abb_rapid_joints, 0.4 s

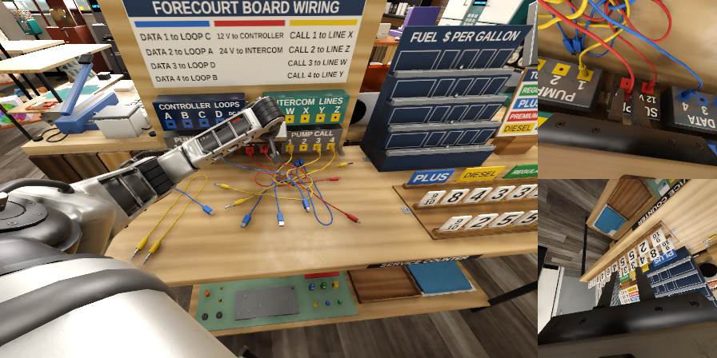R joints 105 85 -93 129 70 -70 48, 445 -330 241, 64 0 -77, 0 100 0, 27. L joints 46 41 -39 95 21 -93 64, 572 343 115, 50 38 -78, -60 80 0, 12. Torso joints 442. Base. Head 32 43. Camera 111 43 470, 62 38 -68, 52 -85 0
T_ROB_R: MoveAbsJ [104.8,84.7,-92.8,129.0,69.9,-70.4,48.0], vmax, fine, tool0;
T_ROB_R: g_MoveTo 27.5;
T_ROB_L: MoveAbsJ [46.0,40.5,-38.9,95.3,21.5,-93.4,63.7], vmax, fine, tool0;
T_ROB_L: g_MoveTo 12.5;
Set_torso [441.8];
Set_base [0.0,0.0,0.0];
Set_head [31.6,43.0];

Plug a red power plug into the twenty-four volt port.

T_ROB_L: MoveAbsJ [46.2,40.4,-38.9,94.5,21.5,-93.0,63.4], vmax, fine, tool0;
T_ROB_L: g_MoveTo 0.0;
Set_head [31.4,43.0];
